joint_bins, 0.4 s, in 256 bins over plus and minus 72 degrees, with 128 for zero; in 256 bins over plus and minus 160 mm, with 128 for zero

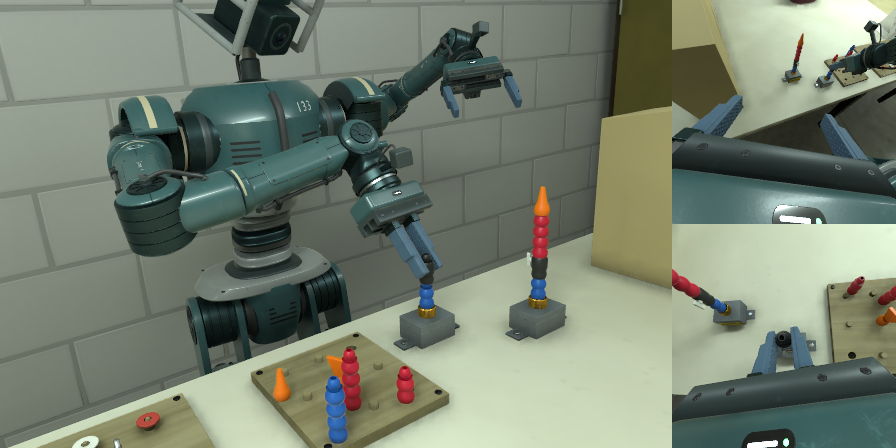R joints 80 11 -81 107 -136 93 78, 480 53 1111, 63 13 -77, 20 -98 0, 20. L joints 91 136 -56 135 -45 62 -28, 263 383 1292, 75 -35 -56, -47 -88 -8, 110. Torso joints 494. Base. Camera 1020 -380 1388, -84 46 -29, 50 87 -7

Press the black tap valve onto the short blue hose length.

127 128 127 128 127 127 128 0 128 128 128 128 128 128 128 255 128 128 128 128
